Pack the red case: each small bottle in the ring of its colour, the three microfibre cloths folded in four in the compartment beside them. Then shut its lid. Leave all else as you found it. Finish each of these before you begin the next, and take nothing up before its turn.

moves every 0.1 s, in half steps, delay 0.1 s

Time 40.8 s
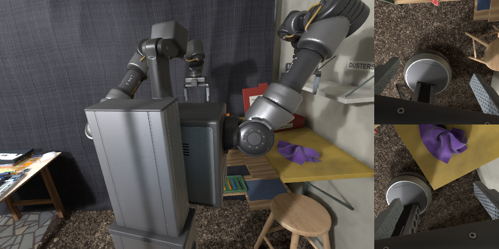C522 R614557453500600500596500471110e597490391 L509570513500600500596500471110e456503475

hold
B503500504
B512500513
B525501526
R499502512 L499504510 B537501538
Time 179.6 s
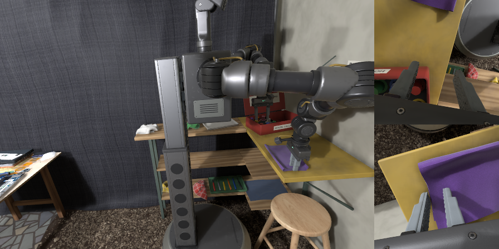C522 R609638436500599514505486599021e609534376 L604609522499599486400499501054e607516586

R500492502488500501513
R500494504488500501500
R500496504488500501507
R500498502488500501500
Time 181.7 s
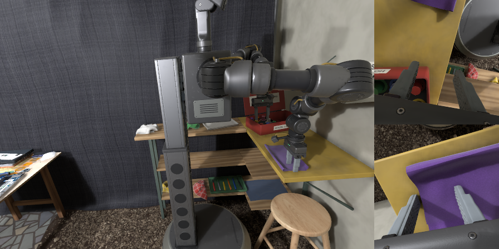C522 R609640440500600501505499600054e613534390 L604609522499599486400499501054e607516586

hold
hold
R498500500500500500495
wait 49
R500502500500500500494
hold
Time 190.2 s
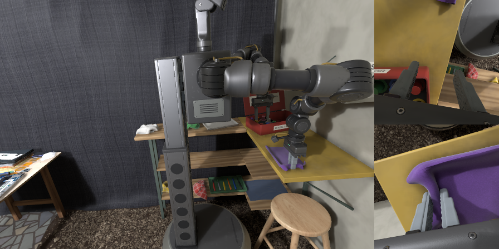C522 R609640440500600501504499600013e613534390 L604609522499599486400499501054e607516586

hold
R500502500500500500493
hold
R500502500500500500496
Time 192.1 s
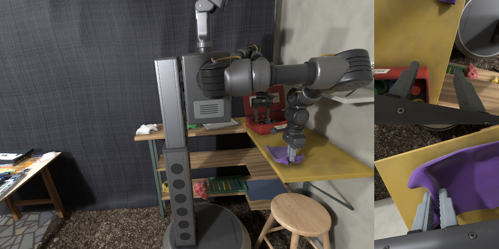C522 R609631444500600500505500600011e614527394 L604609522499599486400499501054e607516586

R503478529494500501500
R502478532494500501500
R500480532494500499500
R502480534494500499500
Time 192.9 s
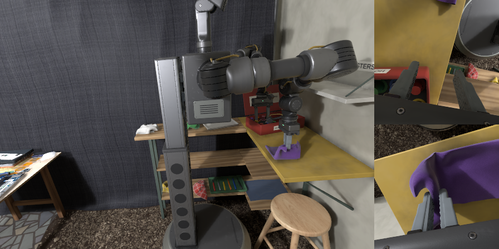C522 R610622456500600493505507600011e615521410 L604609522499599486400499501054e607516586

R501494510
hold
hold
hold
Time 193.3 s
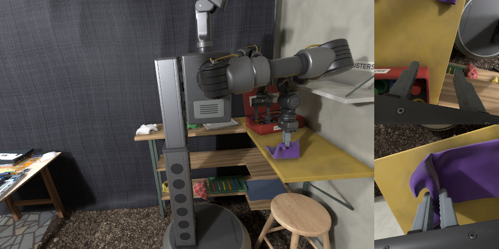C522 R610621458500600491505509600011e615519414 L604609522499599486400499501054e607516586

hold
hold
R499502506498500502500
R500504514
R501506522496500500500
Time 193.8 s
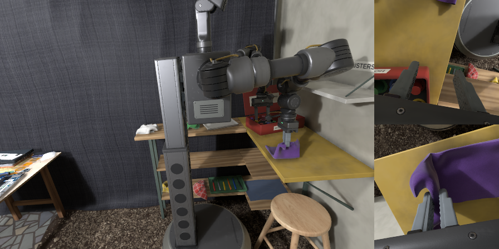C522 R610621459499600491505509599011e615520414 L604609522499599486400499501054e607516586

R503508529494500499500
R502508532492500499500
R502510532494500499500
R502512532494500499500
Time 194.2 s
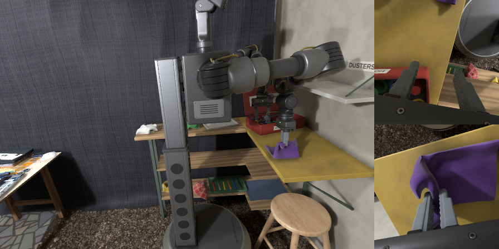C522 R611623464499599487505513599011e614521422 L604609522499599486400499501054e607516586

R502514531494500501500
R503516527494500501500
R501516522496500500500
R502520520496498500500
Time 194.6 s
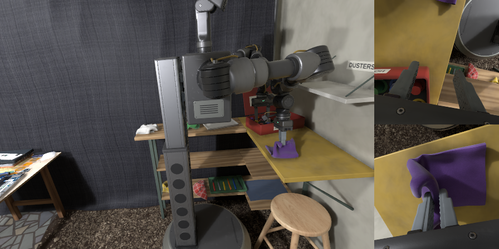C522 R611626470499598483505518598010e613524432 L604609522499599486400499501054e607516586

R502522520496498500500
R502524518496500500500
R502524518496500500500
R500524516496500500500
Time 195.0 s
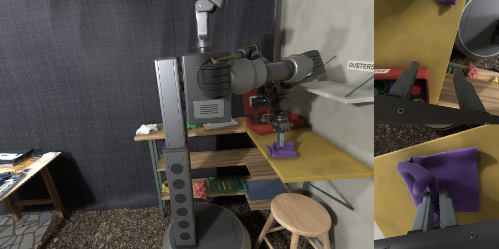C522 R612630474499598480504520598010e611528439 L604609522499599486400499501054e607516586

R500524516496500500500
R500520514496500500500
R501516510
hold
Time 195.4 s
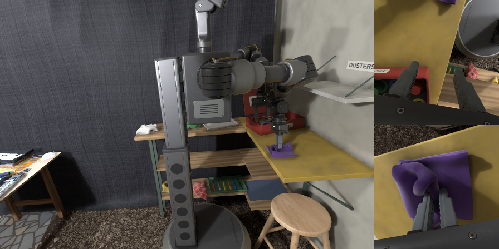C522 R612635478499597477504523597010e609532445 L604609522499599486400499501054e607516586

hold
hold
R500500500
R500500500500500500506
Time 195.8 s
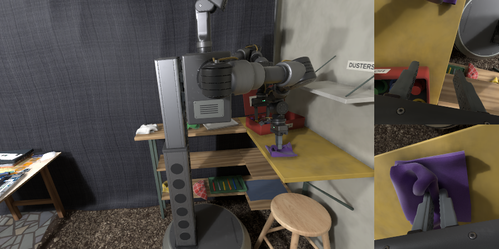C522 R612636478499597476504524597010e608533446 L604609522499599486400499501054e607516586

R500500502
R500498502500500500511
R500496502
R500494504500500500513
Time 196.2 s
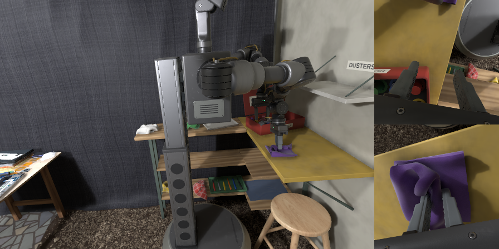C522 R612636478499597476504524597021e608533446 L604609522499599486400499501054e607516586

R500494504
R500494504500500500512
R500494504
R499490506500500500507
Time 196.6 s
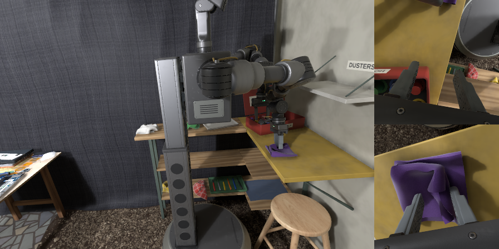C522 R612635479499597476504524597047e608532446 L604609522499599486400499501054e607516586

R499482508504500500500
R499474510506500499508e505474493
R501472510508500499500
R501472510506500501503
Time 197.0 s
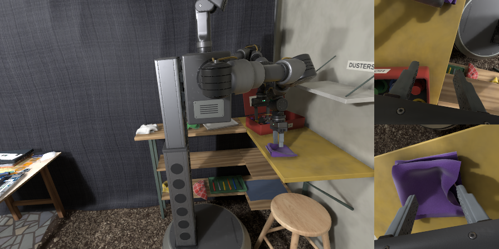C522 R612631481499598478504522598062e608530446 L604609522499599486400499501054e607516586

R501478508506500501500
R501484506
R500492504
hold
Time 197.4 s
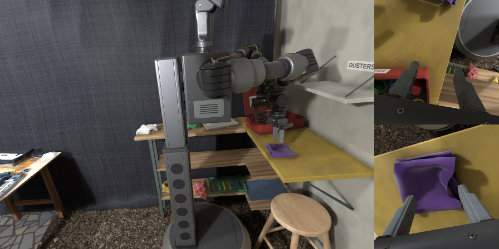C522 R612627483499598482504518598065e609526444 L604609522499599486400499501054e607516586

hold
hold
R498488496504500500500
R497474492508502499500
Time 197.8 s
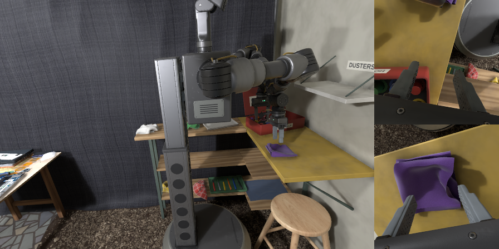C522 R612626483499598482504518598065e609526444 L604609522499599486400499501054e607516586

R496460481510504499500
R493454473510506499500
R494462467508516499500
R494476465504526498497
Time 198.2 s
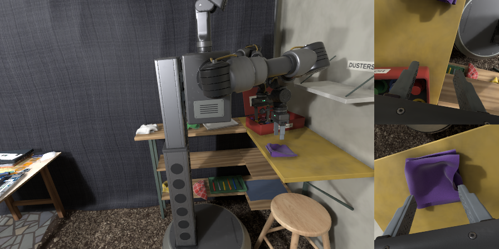C522 R611618479500599489507511599065e612520435 L604609522499599486400499501054e607516586

R495484461502534498500
R495488459502534498500
R493488457502534498500e506482454
R493490455500534500500e503472460
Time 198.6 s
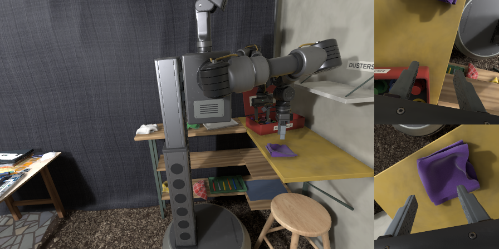C522 R610615471499600492530508595062e614518424 L604609522499599486400499501054e607516586

R493488455500534500500e501472460
R493488457502534498497
R493488457502534498500
R495488457502534498500
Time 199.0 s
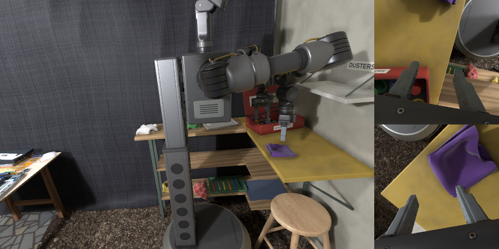C522 R608613462498600493552507585059e614514415 L604609522499599486400499501054e607516586

R495488457500534498500
R495488457500534498500
R495488457502534500500
R495488455502534500497
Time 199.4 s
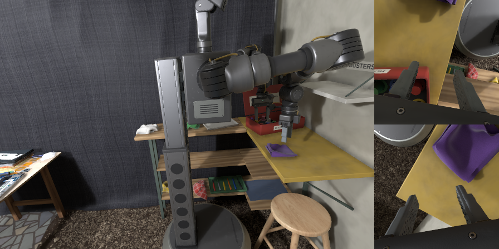C522 R607610453498600495571505570059e614513405 L604609522499599486400499501054e607516586

R495488455502534498500
R493488455500534498500
R493488457500532498500
R493488459502532498497
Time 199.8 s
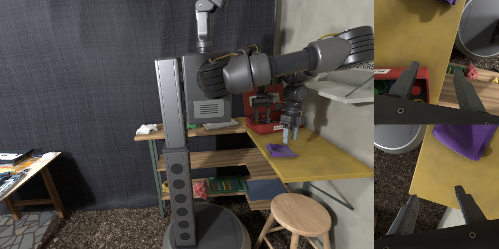C522 R606608444498600496586504551056e613512394 L604609521499599486400499501054e607516586

R495488459502534498500e486486450
R495488457502534498500
R495488455500534498500
R493490455500534500500
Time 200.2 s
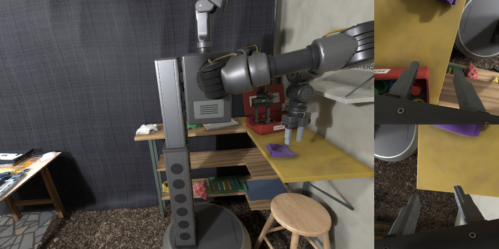C522 R605605435499600499596501529053e610510384 L604609522499599486400499501054e607516586

R495488455502534498500
R495488459502532498497
R496490465502528498500
R497494475500520500500
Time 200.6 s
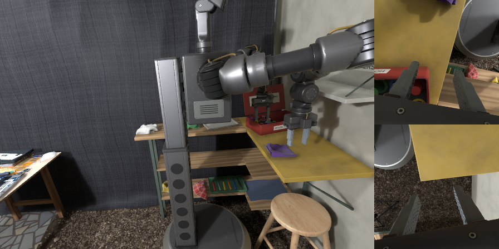C522 R604603427500600500600500506053e606509373 L604609521499599486400499501054e607516586

R498496486500510500500
hold
R500500500
hold
hold
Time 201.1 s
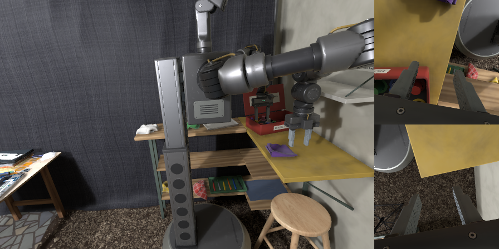C522 R604602424500600500600500499050e604508369 L604609522499599486400499501054e607516586

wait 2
L501500492500506498500
L502502484500514498500
L503506472502526498500
L504508464502532498497
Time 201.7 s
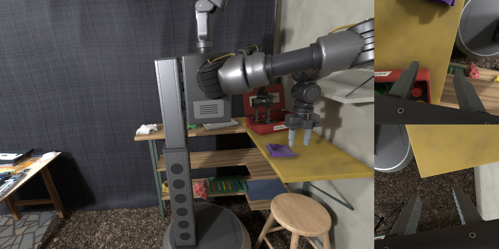C522 R604602424500600500600500499050e605508369 L604609520499599486400500506054e608516585

L505508460502534496500
L505506460502536496500e523496444
L505506462504536498500
L503506462504536498500
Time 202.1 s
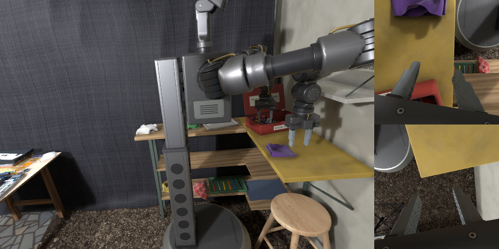C522 R604603424500600500600500499050e605508369 L605611512498599489404502529051e613516575

L503508460502534498500
L505508460502536496496
L507508461502536496500
L505506462502536496500
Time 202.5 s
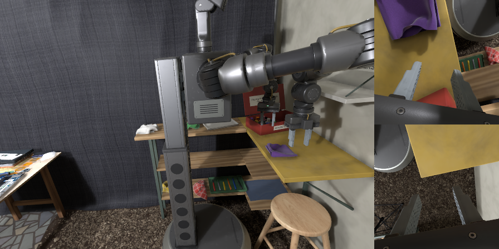C522 R604603424500600500600500499050e605508369 L606613505497600492415502552047e616517564

L505506462502536496500
L505508462502536498500
L505508460502534498500
L505508460502534496496
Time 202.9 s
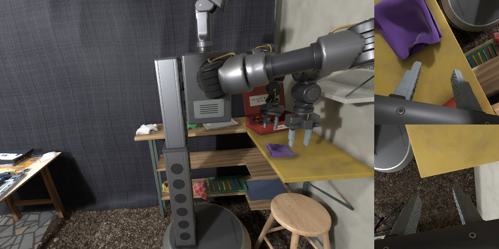C522 R604602424500600500600500499050e605508369 L607614497497600495431502573047e619517554

L505506460502536496500e504494446
L505506460502536496500
L507508461502536498500
L505510462504536498500
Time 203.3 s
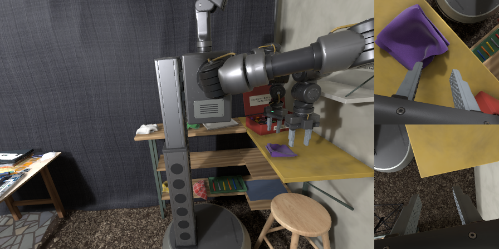C522 R604602424500600500600500499050e605508369 L608616489498600497451502587043e620517543

L504510464502534496500
L505510462502536496497
L507516457502536498500
L508522449502536498500
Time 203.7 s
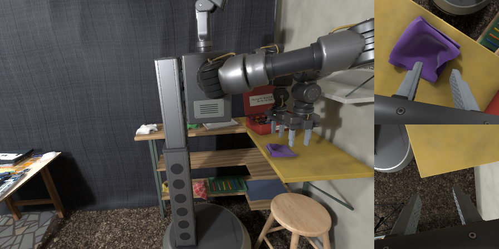C522 R604603424500600500600500499050e605508369 L609618481499600500475500597043e620518533

L507532440500534498500
L507538438500534500500
L506534446500528500500
L505524462498520500500
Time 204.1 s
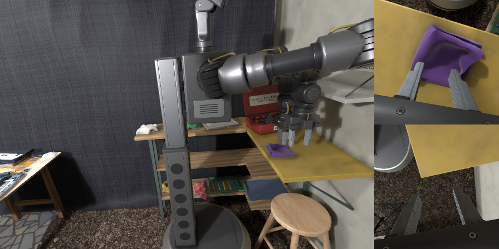C522 R604603424500600500600500499050e605508369 L611624469500600501500499600040e618522520

L502512480498512498500
hold
L500500500
hold
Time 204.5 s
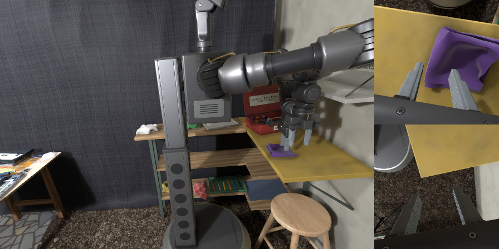C522 R604602424500600500600500499050e605508369 L611627464500600501510499599040e617525515

hold
L500508500e500500498
L500516500e500506496
L500526500e501516494
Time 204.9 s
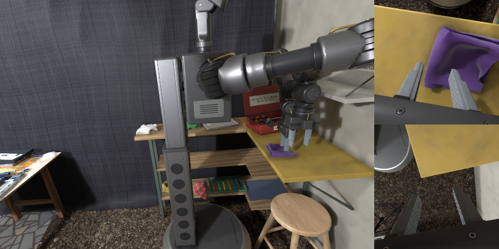C522 R604603424500600500600500499050e605508369 L611628464500600500510500599040e617525515

L500532500
L500534500
L500532498
L500526500
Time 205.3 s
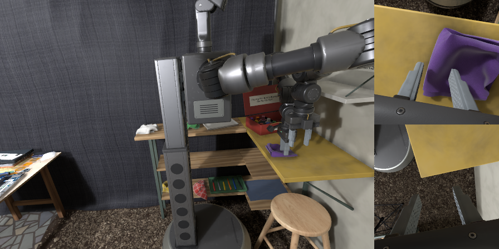C522 R604603424500600500600500499050e605508369 L611635464500600501510499599040e617529513

L500520500
L500514500
L500510500e500518502
L500506500
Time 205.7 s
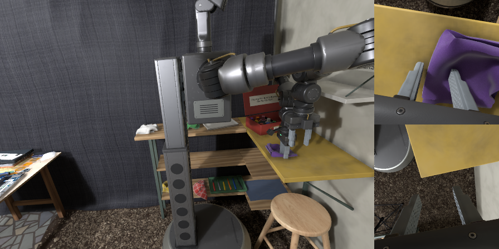C522 R604602424500600500600500499050e605508369 L612639464500600500510500599040e617533513

hold
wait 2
L500500500500500500490
hold
hold
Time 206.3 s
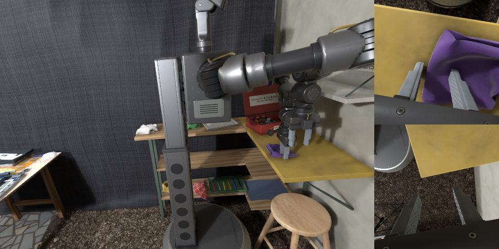C522 R604603424500600500600500499050e605508369 L612639464500600500510499599040e617535513

hold
hold
hold
L500500500500500500490
hold
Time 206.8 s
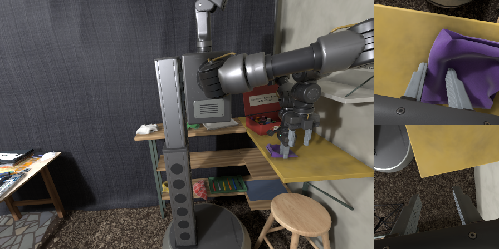C522 R604603424500600500600500499050e605508369 L612639464500600501510499599023e616535513

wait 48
L500500500500500500490
hold
hold
hold
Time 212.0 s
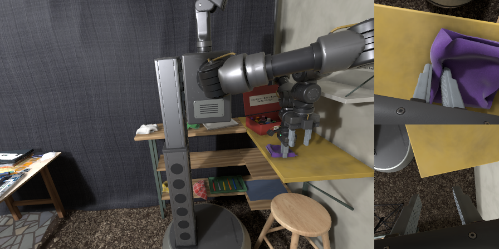C522 R604603424500600500600500499050e605508369 L612639464500600501510499599013e616535513

hold
hold
L500500502500500500494
L500500502500500500494
L500500500500500500494
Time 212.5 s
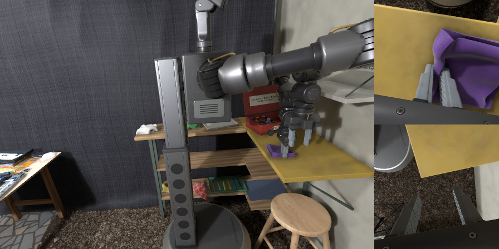C522 R604603424500600500600500499050e605508369 L612639464500600501510499599011e616535513

L500500500500500500494
L500500500500500500494
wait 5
L500494504502500500500
L499486508504500500500
L499474510508500499500
L498468514510500499500
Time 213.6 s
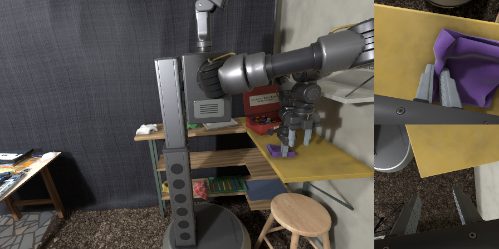C522 R604603424500600500600500499050e605508369 L612638465500600502510498599011e617534513

L500466516512500499500
L500466516512500499500
L500466518512498497500
L500464520512498497500
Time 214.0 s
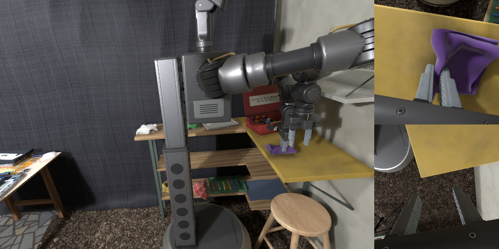C522 R604603424500600500600500499050e605508369 L612631468501600510510490599011e616528511

L499464522512496499500
L501462524512496499500
L501462528512496499500
L501462528510496501500
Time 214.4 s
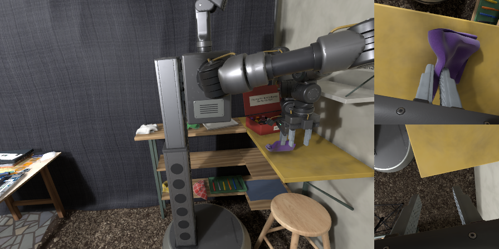C522 R604603424500600500600500499050e605508369 L612624472502598518507482598011e616522510

L501462528510494501500e496454502
L501462528510494499500e491446493
L499460528510496499500e491452495
L499462528510496499500
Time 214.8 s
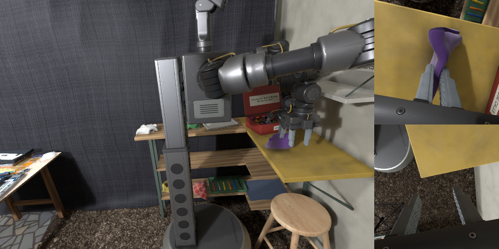C522 R604603424500600500600500499050e605508369 L612616478501597525504475597010e615514510

L499468522508496501500
L500478516506496501500
L501488510
hold
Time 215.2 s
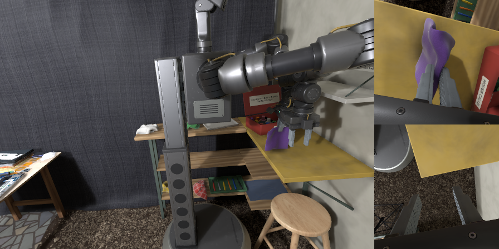C522 R604602424500600500600500499050e605508369 L612609482501595530501470595010e614508511

L500500500502500500500
hold
hold
hold
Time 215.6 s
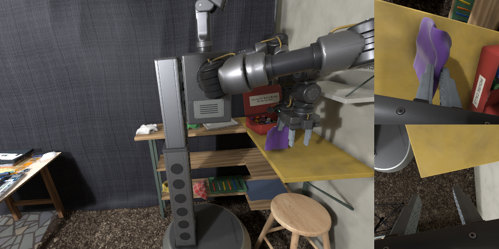C522 R604602424500600500600500499050e605508369 L612609483500595532501468595010e614508510

hold
hold
hold
hold
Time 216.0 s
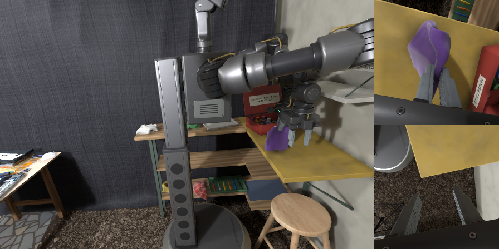C522 R604603424500600500600500499050e605508369 L612609483500595532501468595010e614508510

hold
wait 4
L500498502
L499490510498498500500e497478508
L500480520498494500500e496460518
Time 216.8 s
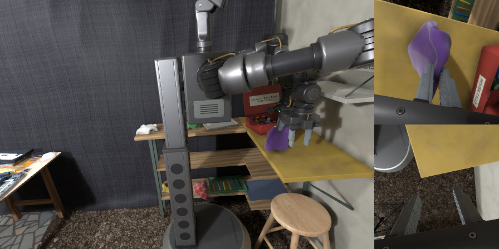C522 R604603424500600500600500499050e605508369 L612609483500595532501468595010e614508510

L498466532496490500500e498452536
L497458542496488500500e502458553
L498454546496486500500
L498454550496486502500
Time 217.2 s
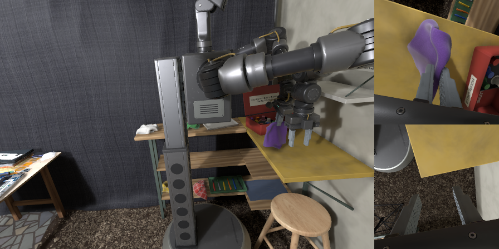C522 R604603424500600500600500499050e605508369 L611603489499596529495471596010e613499517

L496460550496486502500
L494464552498486500500
L494468552498480500500
L492474549496474500500
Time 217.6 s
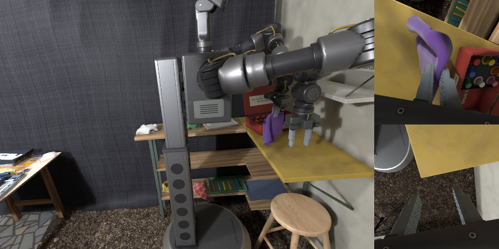C522 R604603424500600500600500499050e605508369 L611595499497596526486473595010e613493531

L492480551496470500500
L490484551496468498500
L490486553498468498500
L488488553498466500500
